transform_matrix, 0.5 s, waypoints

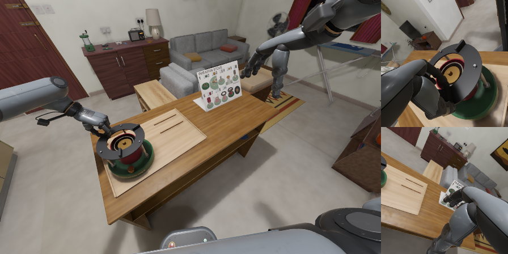R 439 -244 486, 0 0 -100, 97 25 0, 96, tips 17 -13 122, 29 106 123, 6 107 125, -18 107 121. L 556 340 206, 0 -2 -100, 10 99 -2, 22, tips 17 -17 124, 25 -67 125, 6 -45 63, -14 -43 56. Camera 130 -10 660, 68 -8 -73, -12 -99 0
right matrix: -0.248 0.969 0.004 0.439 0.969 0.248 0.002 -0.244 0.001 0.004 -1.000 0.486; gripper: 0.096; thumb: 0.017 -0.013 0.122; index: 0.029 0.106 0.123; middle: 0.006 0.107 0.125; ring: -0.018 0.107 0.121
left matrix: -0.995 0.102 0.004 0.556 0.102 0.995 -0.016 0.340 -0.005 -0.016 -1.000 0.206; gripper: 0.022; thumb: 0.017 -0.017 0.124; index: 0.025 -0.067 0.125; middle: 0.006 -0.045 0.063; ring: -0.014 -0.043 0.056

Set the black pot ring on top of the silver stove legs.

right matrix: -0.248 0.969 0.004 0.439 0.969 0.248 0.002 -0.244 0.001 0.005 -1.000 0.486
left matrix: -0.995 0.103 0.001 0.556 0.103 0.994 -0.027 0.340 -0.003 -0.027 -1.000 0.214; gripper: 0.030; thumb: 0.017 -0.011 0.124; index: 0.027 -0.076 0.125; middle: 0.006 -0.044 0.065; ring: -0.013 -0.042 0.058
